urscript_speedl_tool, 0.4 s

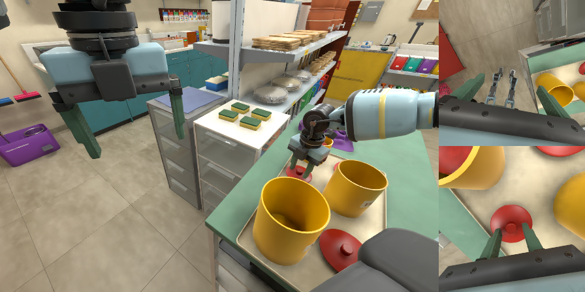R 285 443 437, 0 100 -1, 57 -1 -82, 44. L -120 149 213, 0 100 0, 92 0 39, 110. Base. Camera 476, 0 61 79, 100 0 0

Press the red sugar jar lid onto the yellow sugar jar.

speedl(in_tool([0.000, -0.001, 0.010, 0.02, 0.01, 0.00]), a=5) # right
rq_move(247) # right
speedl(in_tool([0.000, 0.000, 0.000, 0.00, 0.00, 0.00]), a=5) # left
rq_move(0) # left
set_base([0.000, 0.000, 0.000])
